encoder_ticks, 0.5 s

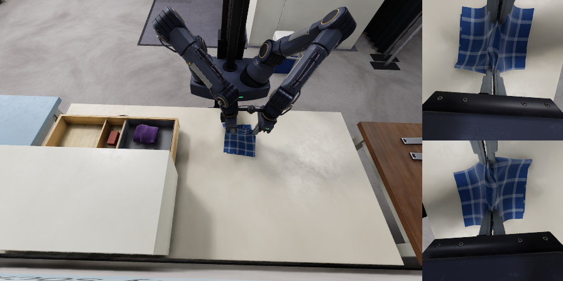R joints -8 44 24 97 -32 49 -39, 455 6 77, 1 21 -98, 100 -4 0, 3. L joints 11 36 28 102 -31 51 -58, 459 112 77, 0 -21 -98, -100 4 0, 3. Torso joints 464. Base. Camera 973 -94 824, -52 0 -85, -4 100 2
1961,2544,2320,3156,1683,2609,1602,3,2175,2458,2370,3213,1692,2634,1384,3,464,0,0,2048

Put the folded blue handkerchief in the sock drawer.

1913,2397,2346,3130,1665,2666,1600,0,2151,2291,2418,3197,1717,2662,1389,4,464,0,0,2048
